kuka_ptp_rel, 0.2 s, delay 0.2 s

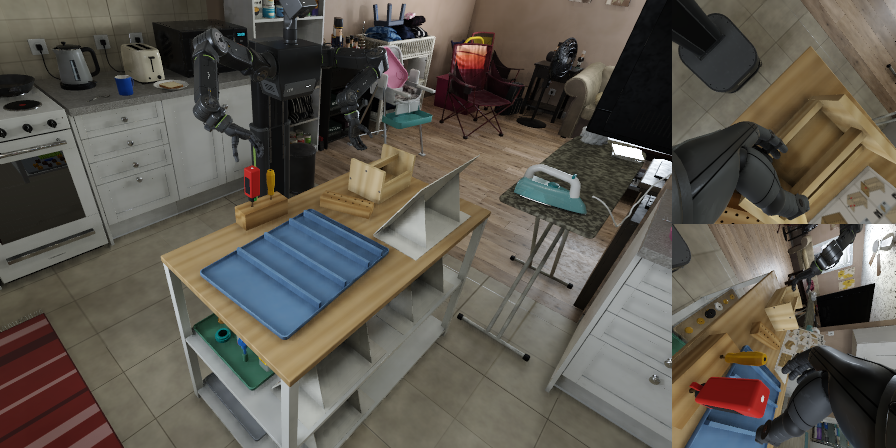R joints -28 123 -24 72 24 57 24, 485 -562 1062, 55 -13 -82, 25 97 1, 67, tips 13 -1 105, 18 79 106, 3 79 105, -11 80 102, -24 81 89. L joints 99 12 -114 99 66 -71 -86, 555 10 994, 91 4 -42, 42 -8 90, 56, tips 13 -5 104, 17 -74 106, 3 -74 105, -10 -74 102, -23 -75 91. Torso joints 771. Base. Camera 1511 -1262 1646, -54 62 -57, 72 69 7

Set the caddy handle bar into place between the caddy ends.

R: PTP_REL {A1 -0.18, A2 -0.26, A3 0.29, A4 -0.34, A5 -0.16, A6 0.38, A7 -0.15}
R: GRIP(67.9)
L: GRIP(56.6)
